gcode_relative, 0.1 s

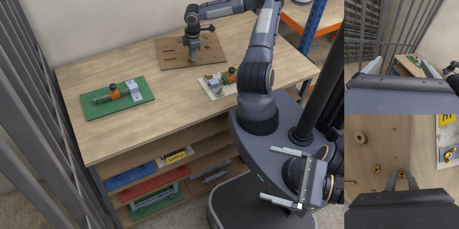R 102 -601 44, 1 0 -100, 22 97 0, 30. L 284 163 312, 69 -72 -7, -68 -68 29, 110. Base. Camera 635 415 1003, -24 -59 -77, -91 42 -4

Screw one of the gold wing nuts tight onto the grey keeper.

T1 G91 G1 X0.1 Y0.0 Z-1.0 A0.0 B0.0 C0.0 S29.6
